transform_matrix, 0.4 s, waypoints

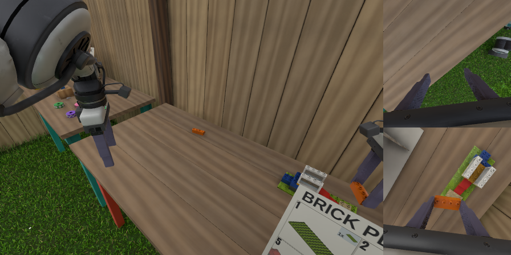R 513 -419 138, -1 0 -100, 98 -19 -1, 62. L 550 305 178, 0 0 -100, -93 -38 0, 86. Base. Camera 158 9 552, 83 9 -56, 11 -99 0
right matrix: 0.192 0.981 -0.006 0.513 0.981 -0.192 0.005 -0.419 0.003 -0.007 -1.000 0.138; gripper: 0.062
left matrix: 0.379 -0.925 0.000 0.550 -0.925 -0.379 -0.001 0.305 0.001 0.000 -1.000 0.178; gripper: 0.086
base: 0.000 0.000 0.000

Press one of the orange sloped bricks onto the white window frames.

right matrix: 0.510 0.860 -0.004 0.578 0.860 -0.510 0.000 -0.374 -0.002 -0.004 -1.000 0.140; gripper: 0.052
left matrix: 0.380 -0.925 -0.005 0.550 -0.925 -0.380 -0.007 0.305 0.005 0.007 -1.000 0.178
